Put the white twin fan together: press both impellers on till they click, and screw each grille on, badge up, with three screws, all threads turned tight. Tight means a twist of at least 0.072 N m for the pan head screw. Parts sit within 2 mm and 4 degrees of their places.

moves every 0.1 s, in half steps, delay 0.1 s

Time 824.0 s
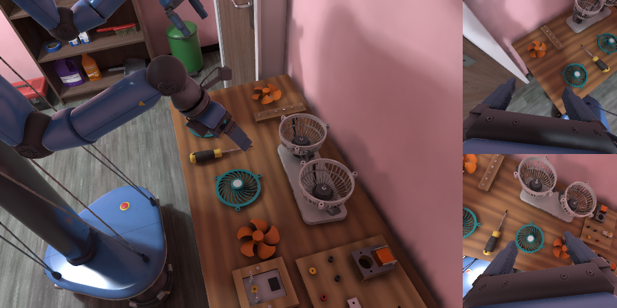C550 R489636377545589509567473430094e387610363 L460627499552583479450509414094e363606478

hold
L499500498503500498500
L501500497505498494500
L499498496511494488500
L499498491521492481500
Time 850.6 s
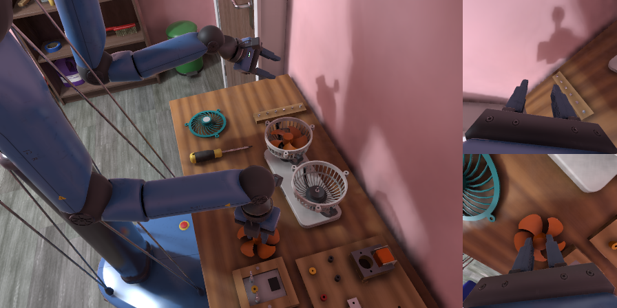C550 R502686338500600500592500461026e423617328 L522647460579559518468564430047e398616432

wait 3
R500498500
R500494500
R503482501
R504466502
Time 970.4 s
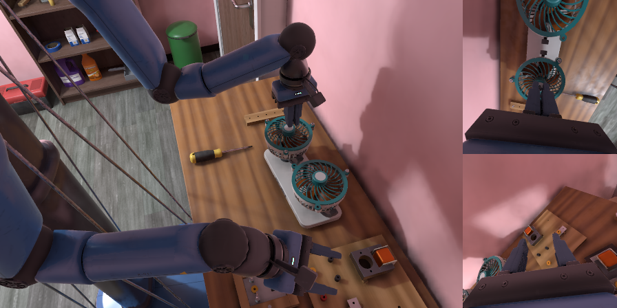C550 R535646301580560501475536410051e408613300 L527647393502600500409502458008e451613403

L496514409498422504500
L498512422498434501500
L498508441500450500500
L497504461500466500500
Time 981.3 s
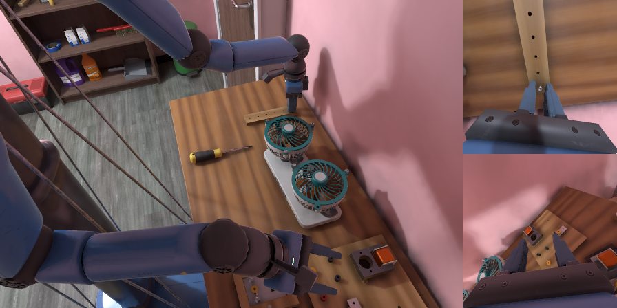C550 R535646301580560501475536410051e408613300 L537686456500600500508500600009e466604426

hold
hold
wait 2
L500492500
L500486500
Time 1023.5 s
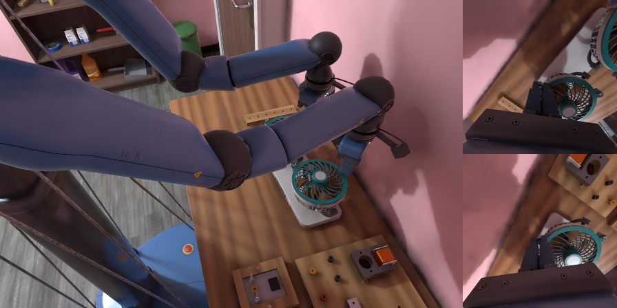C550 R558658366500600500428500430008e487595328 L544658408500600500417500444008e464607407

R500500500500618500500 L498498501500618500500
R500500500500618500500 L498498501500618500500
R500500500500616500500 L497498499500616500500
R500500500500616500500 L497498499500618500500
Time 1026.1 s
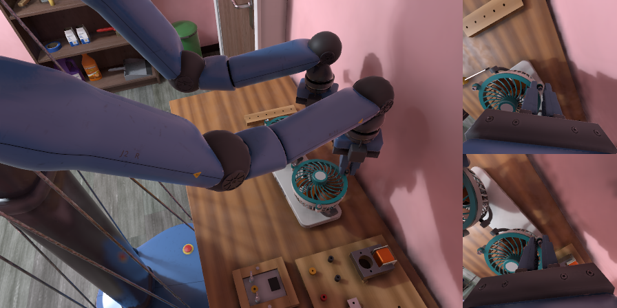C550 R558658366500600500598500481014e487595328 L543658408500600500593500464015e464607407

R500500500500452500500 L500500500500450500500
R500500500500402500500 L500500500500400500500
R500498500500384500500 L500498500500386500500
R500498500500382500500 L500498500500384500500
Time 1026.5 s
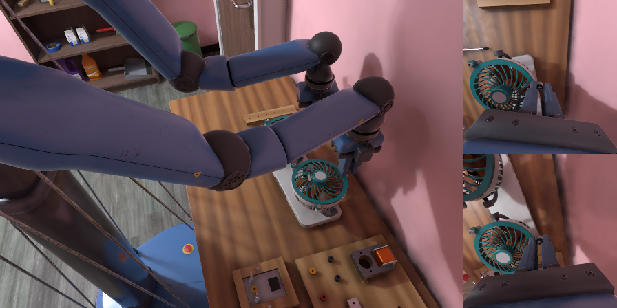C550 R558658366500600500592500539014e488595328 L544658408500600500598500522015e464607407

R500500500500384500500 L498500501500382500500
R499500498500384500500 L497500499500382500500
R499498498500382500500 L499500498500384500500
R500500500500382500500 L500500500500384500500
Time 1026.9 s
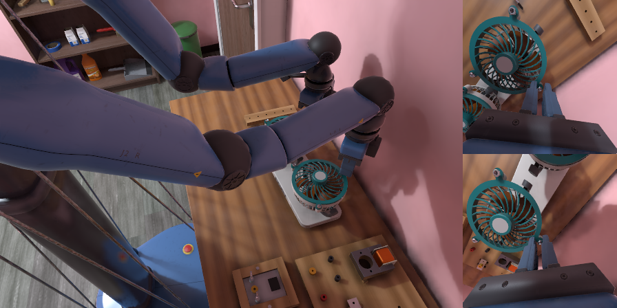C550 R558658366500600500527500596014e488595328 L543658408500600500544500590015e464608407

R500500500500384500500 L500498500500382500500
R498498501500384500500 L500498500500382500500
R498500501500382500500 L500500500500384500500
R500500500500382500500 L500500500500384500500
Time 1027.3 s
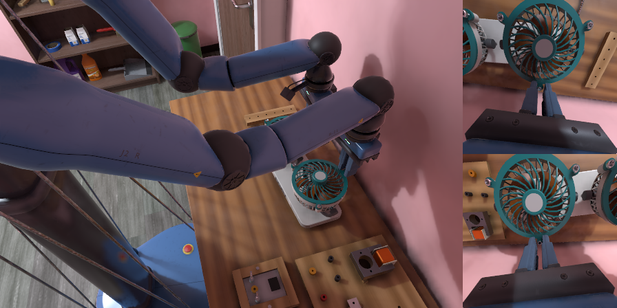C550 R558658366500600500442500581014e488595328 L543658408500600500457500590015e464607407

R500498500500384500500 L500498500500384500500
R500498500500384500500 L500498500500382500500
R499500498500382500500 L500500500500382500500
R499500498500382500500 L500500500500382500500
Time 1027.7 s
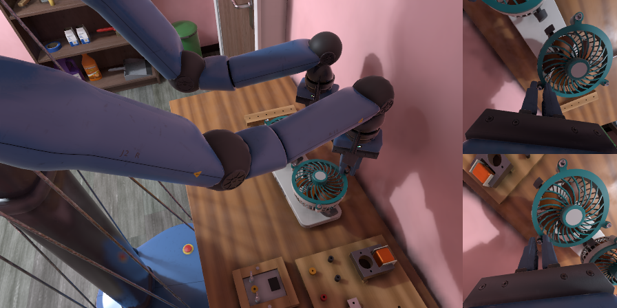C550 R558658366500600500400500506014e488595328 L544658408500600501403500523015e464607407

R500500500500384500500 L499500498500382500500
R500498500500384500486 L497500499500384500485
R500498500500382500500 L498500501500384500500
R498500501500392500500 L500498500500392500500
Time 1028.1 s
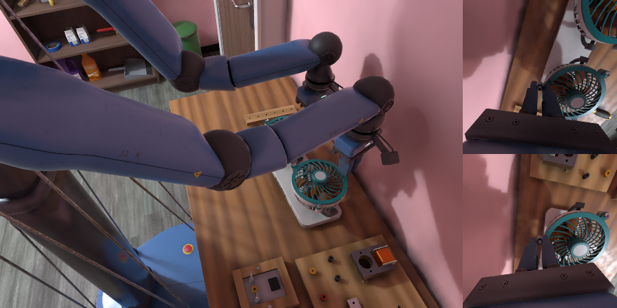C550 R558658366500600500433500425014e488595328 L543658408499600500421500438009e464607407

R498500501500434500500 L500498500500432500500
R500500500500486500500 L500498500502486499500
R500500500500546500500 L500498500502546499500
R500500500500594500500 L500498500500594500500
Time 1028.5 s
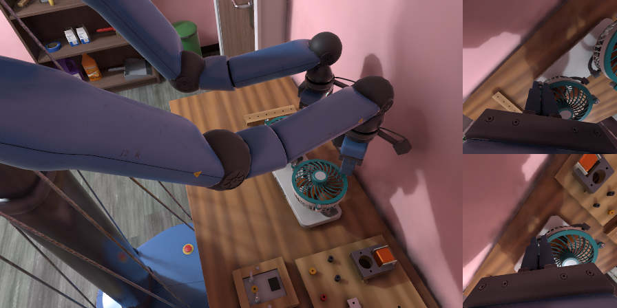C550 R558658366500600500444500417007e488595328 L543658408500600501431500428008e464607407

R500500500500612500500 L500498500500614500500
R500500500500616500500 L500498500498616501500
R500500500500618500500 L499498498498616501500
R500500500499618498500 L499498498500618500500
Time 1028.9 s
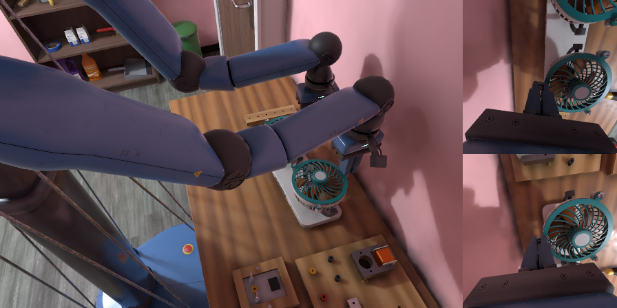C550 R558658366500600500400500490007e488595328 L544658408500600500400500507008e464607407

R500500500499618498500 L499498498500618500500
R499500498502616499500 L497498499500616500500
R499500498502616499500 L497498499498618501500
R499500498500618500500 L497498499498618501500
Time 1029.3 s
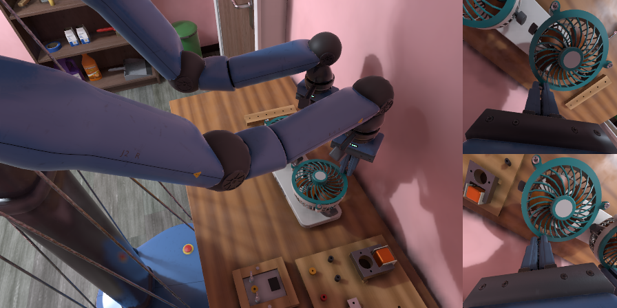C550 R558658366500600500430500572007e487595328 L544658408500600500444500583008e464607407

R500500500500618500500 L497498499500616500500
R500500500500616500500 L497498499500616500500
R499500498500616500500 L498498501501618502500
R499500498500618500500 L498498501501618502500
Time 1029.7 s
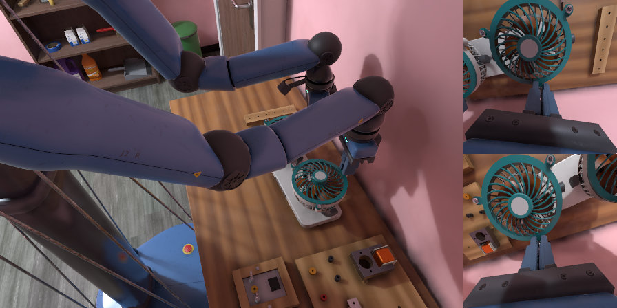C550 R558658366500600500512500599007e487595328 L544658408500600500529500596008e464607407

R498500501500618500500 L498498501500616500500
R498500501500616500500 L498498501500616500500
R498500501500616500500 L498498501500616500500
R498500501500618500500 L498498501500618500500
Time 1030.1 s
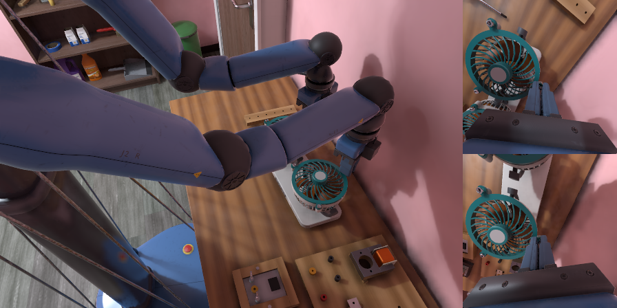C550 R558658366500600500585500553007e488595328 L544658408500600500593500537008e464607407

R500500500500618500500 L498498501500618500500
R500500500500608500510 L499498503500610500510
R500500500500566500507 L499498503500566500506
R500500500500524500500 L499498503502522499500
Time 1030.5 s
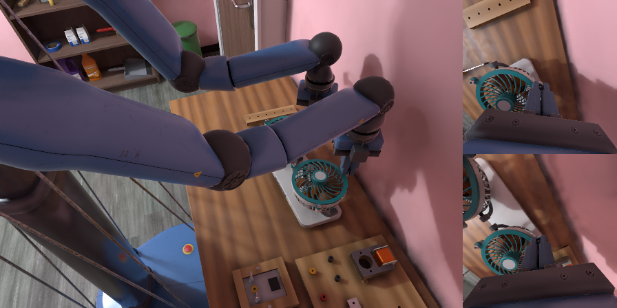C550 R558658366500600500598500482016e488595328 L543658408500600500594500465017e464607407

L500500500
L500500500500500500500
L500500500
hold
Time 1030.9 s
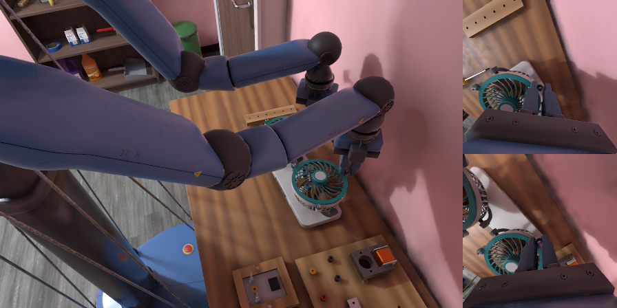C550 R558658366500600500598500480014e488595328 L543658408500600500593500464014e464607407

hold
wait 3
R498500501500450500500 L499498498500450500500
R498500501500400500500 L499498498500400500500
R500500500500386500500 L500500500500386500500
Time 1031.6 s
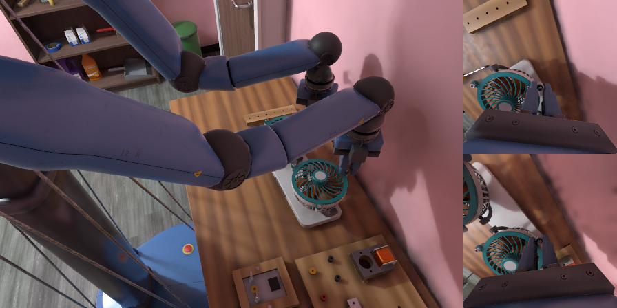C550 R558658366500600500600500507014e488595328 L543658408500600500599500490014e464607407

R500498500500384500500 L500500500500384500500
R500498500500382500500 L500500500500382500500
R499500498500382500500 L500500500500382500500
R499500498500384500500 L500498500500384500500
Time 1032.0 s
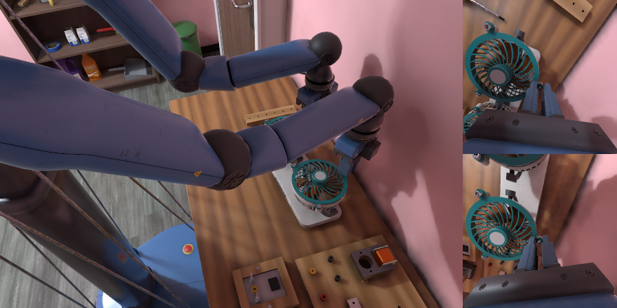C550 R558658366500600500557500582014e487595328 L543658408500600500571500571014e464607407

R500500500500384500500 L500498500500384500500
R500498500500384500500 L500500500500382500500
R500498500500382500500 L498500501500382500500
R500500500500382500500 L498498501500384500500
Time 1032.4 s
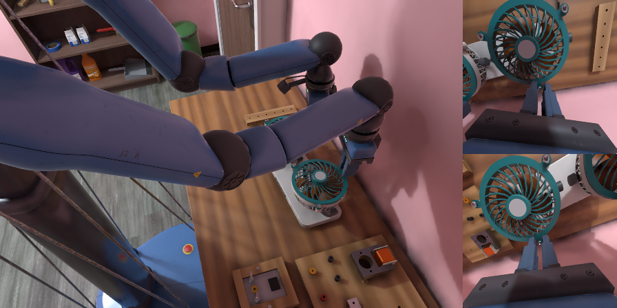C550 R558658366500600500472500596014e487595328 L544658408500600500489500599014e464607407

R500500500500384500500 L499500498500384500500
R500498500500384500500 L499500498500384500500
R500498500500382500500 L500498500500382500500
R500500500500382500500 L500498500500382500500
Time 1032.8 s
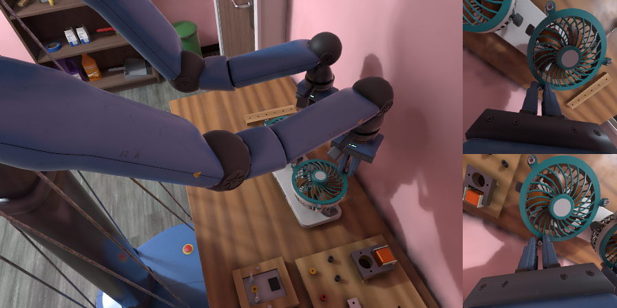C550 R558658366500600500408500538014e487595328 L543658408500600500416500554014e464607407

R497500499500384500500 L500500500500382500500
R497500499500384500500 L500500500500384500500
R500500500500382500486 L500500500500384500486
R500498500500384500500 L500500500500384500500
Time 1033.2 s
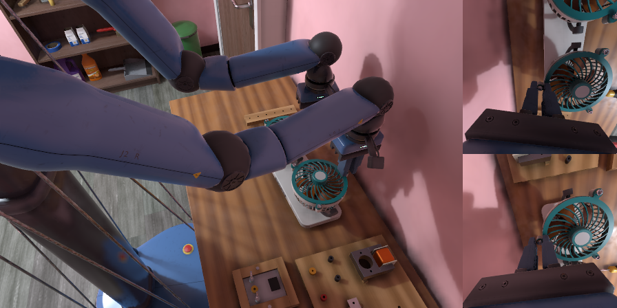C550 R558658366500600500412500452014e488595328 L544658408500600500405500467014e464607407

R500498500499392498500 L498500501502392499500
R500500500499432498500 L498498501502432499500
R500500500500484500500 L500498500500484500500
R500500500500546500500 L500498500500546500500
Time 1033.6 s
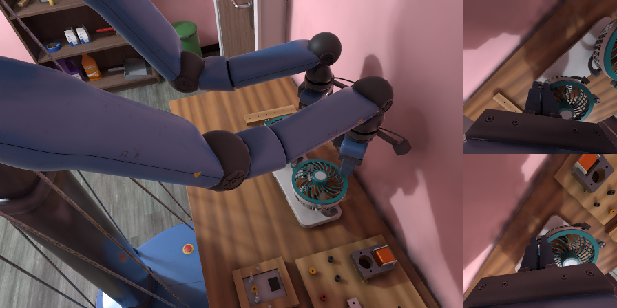C550 R558658366500600500457500409007e487595328 L543658408500600500443500418008e464607407

R500500500500594500500 L500498500500594500500
R500500500500614500500 L500498500500614500500
R500500500500618500500 L500498500500618500500
R500500500500618500500 L500498500500616500500
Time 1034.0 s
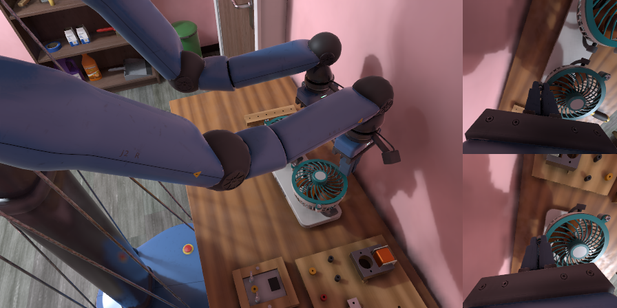C550 R558658366500600500409500458007e488595328 L543658408500600500403500474008e464607407

R500500500500618500500 L500498500500616500500
R500500500500616500500 L500498500500618500500
R500500500502616499500 L500498500500618500500
R500500500502618499500 L500498500500618500500
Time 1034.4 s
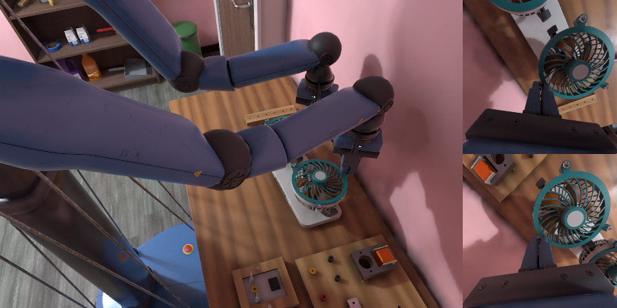C550 R558658366500600500410500544007e487595328 L544658408500600500420500559008e464607407

R500500500500618500500 L498498501500616500500
R500500500500616500500 L498498501500616500500
R500500500500616500500 L498498501500618500500
R500500500500618500500 L498498501500618500500
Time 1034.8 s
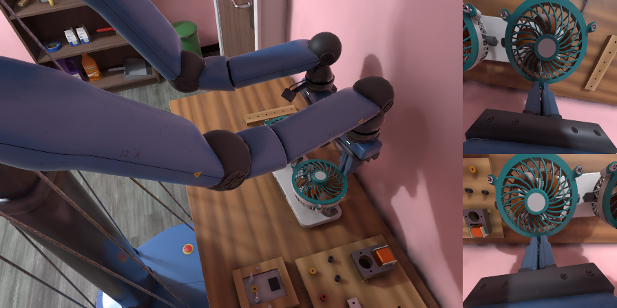C550 R558658366500600500479500598007e488595328 L544658408500600500496500600008e464607407

R500500500500618500500 L498498501500616500500
R500500500500618500500 L498498501501616502500
R500500500500616500500 L498498501503616501500
R500500500500616500500 L498498501500618500500
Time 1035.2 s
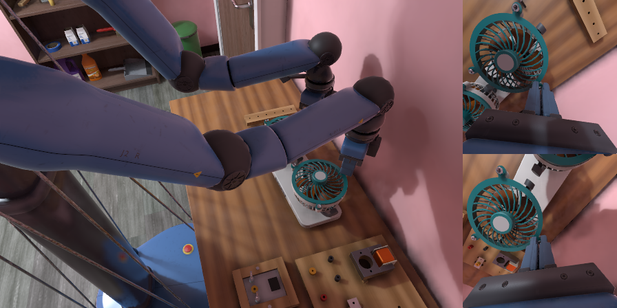C550 R558658366500600500563500577007e488595328 L544658408500600500575500566008e464607407

R500500500500618500500 L498498501500618500500
R500500500499618498500 L498498501500616500500
R500500500499608498510 L498498501500608500510
R500500500500566500507 L499498503500568500506
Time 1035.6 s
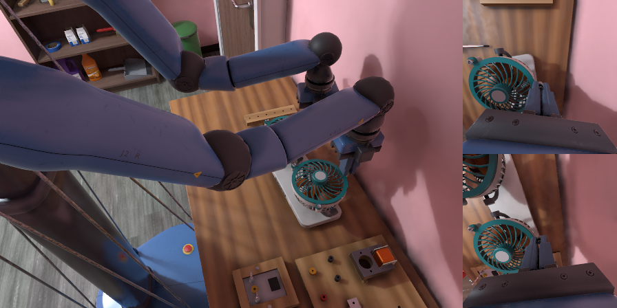C550 R558658366500600500600500500007e488595328 L543658408500600500599500483008e464607407

R500500500500524500500
hold
R498500501 L499500498500500500500
hold
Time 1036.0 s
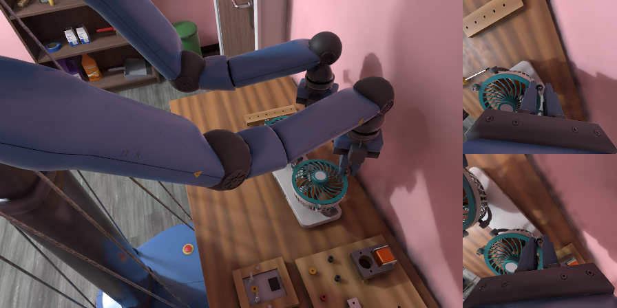C550 R558658366500600500598500480014e488595328 L543658408500600500593500464014e464607407

hold
L500500500
hold
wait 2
R500500500500450500500 L500498500500450500500
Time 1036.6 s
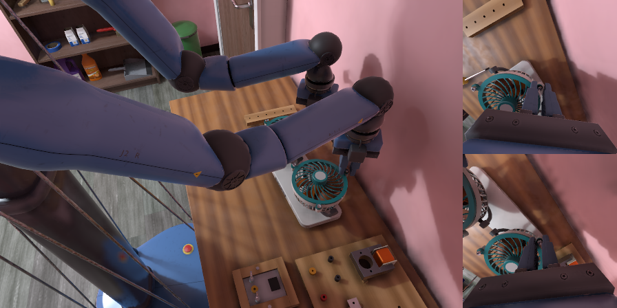C550 R558658366500600500598500480014e488595328 L544658408500600500593500464014e464607407

R500500500500400500500 L500498500502400499500
R499498498500384500500 L500500500502384499500
R499498498500384500500 L497500499500384500500
R500500500500384500500 L497500499500384500500
